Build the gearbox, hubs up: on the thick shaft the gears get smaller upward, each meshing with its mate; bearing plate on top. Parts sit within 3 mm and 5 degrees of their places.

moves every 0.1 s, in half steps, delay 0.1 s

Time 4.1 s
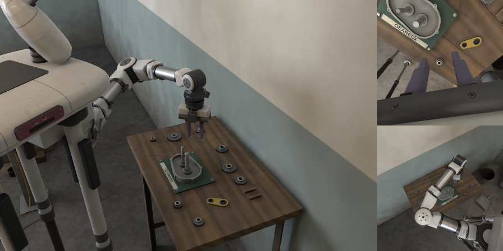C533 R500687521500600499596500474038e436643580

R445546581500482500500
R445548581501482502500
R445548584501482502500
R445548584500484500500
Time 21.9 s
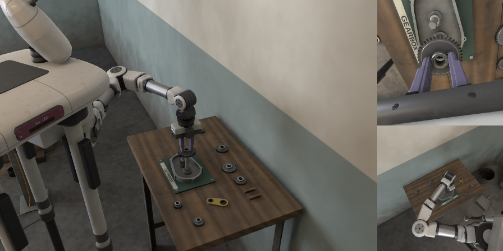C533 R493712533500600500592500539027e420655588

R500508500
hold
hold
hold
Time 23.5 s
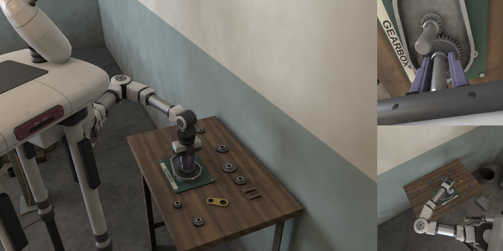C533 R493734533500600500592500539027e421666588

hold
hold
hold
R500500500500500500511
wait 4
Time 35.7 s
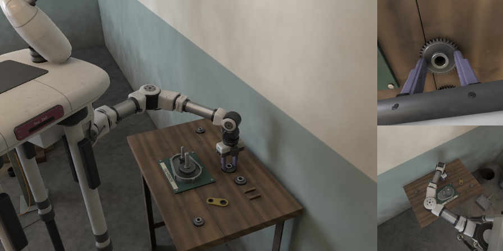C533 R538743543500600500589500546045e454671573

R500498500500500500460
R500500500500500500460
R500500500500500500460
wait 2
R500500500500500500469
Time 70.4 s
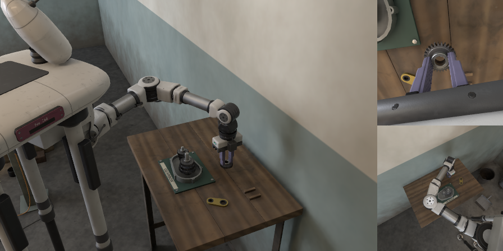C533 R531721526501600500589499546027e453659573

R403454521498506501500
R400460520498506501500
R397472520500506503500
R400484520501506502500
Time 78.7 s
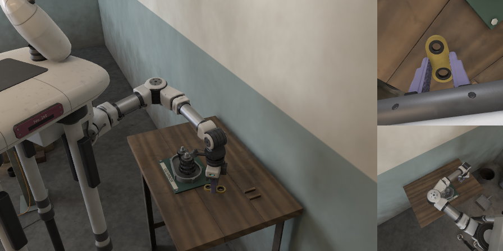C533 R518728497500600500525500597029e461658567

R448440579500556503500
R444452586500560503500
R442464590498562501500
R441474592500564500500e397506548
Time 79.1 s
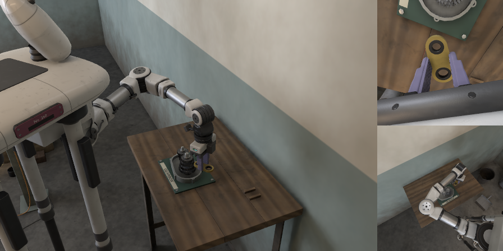C533 R507715513500600500560500580029e444651578

R440486594501560502500e398518543
R440496591501552502500e403522533
R455510571498536501500e423516522
R469520547498520501500e446514513
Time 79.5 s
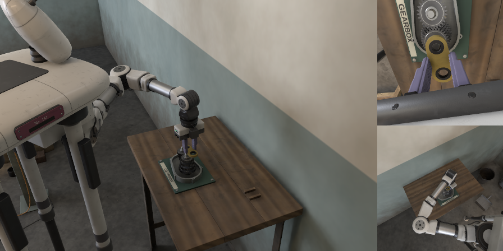C533 R495711533501600500588499548029e422654587

R485516523e474508506
R495506507e491502502
hold
R500498500
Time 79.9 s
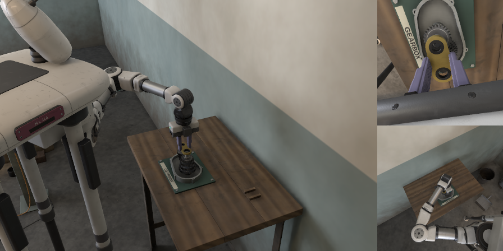C533 R490714539500600499592500540029e414656589

R500500500
R501502502
R500506500
R500510500
R500512500
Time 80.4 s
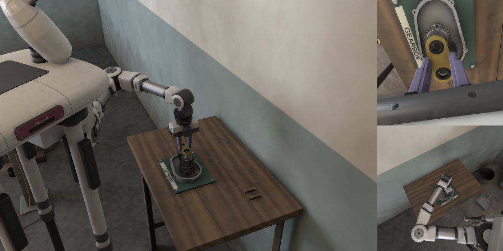C533 R490715540500600500592500540029e414656589

R500508500500502500500
hold
hold
hold
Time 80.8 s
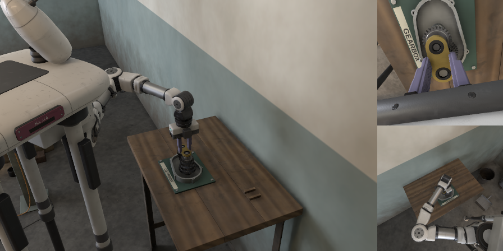C533 R490717540500600500592500539029e414657589

R500504500
R500510500
R500512500
R500510500
R500506500
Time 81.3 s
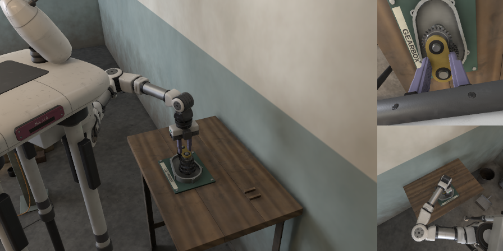C533 R490718540500600500592500539029e414658589

hold
hold
R500500500
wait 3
R500500500500500500524
hold
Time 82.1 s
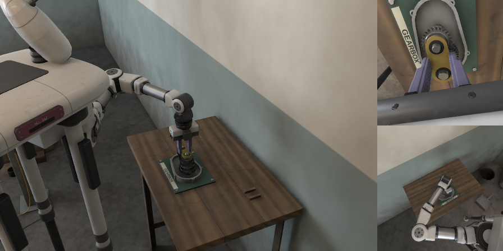C533 R490719540500600500592500539029e414658589

hold
hold
hold
hold
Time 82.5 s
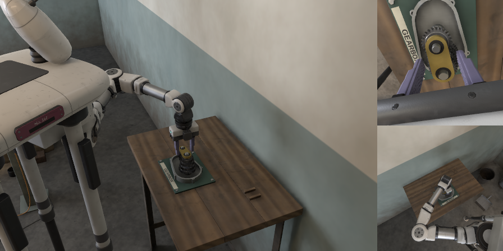C533 R490719540500600500592500539053e414658589

R500492500
R500470500
R500446497
R500426490
R502418480
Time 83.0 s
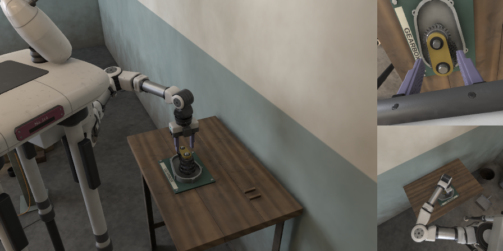C533 R490713539500600500592500539053e414655589

R503420466
R504430461
R503448466
R501468479
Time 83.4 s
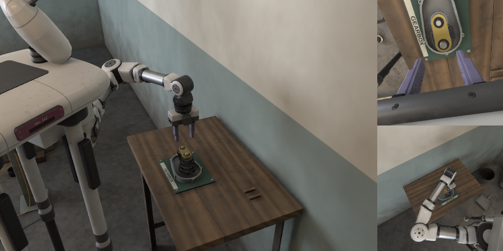C533 R491696533500600500592500539053e418646586

R500486490
hold
hold
hold
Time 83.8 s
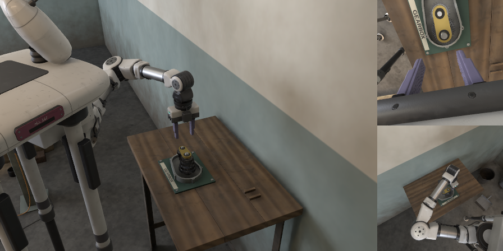C533 R491692530500600500592500539053e420643585

hold
hold
hold
hold
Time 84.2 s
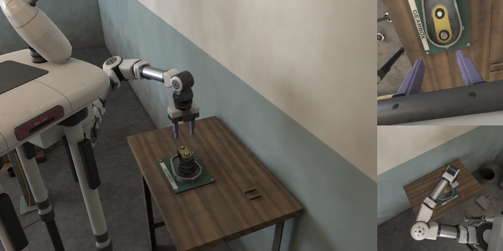C533 R491692530500600500592500539053e420644585

hold
hold
hold
hold
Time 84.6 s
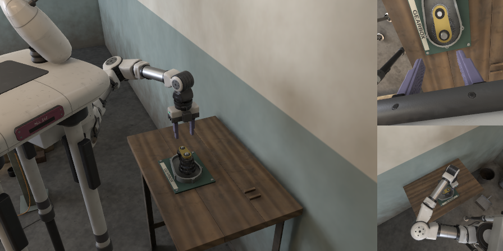C533 R491692530500600500592500539053e420644585

done
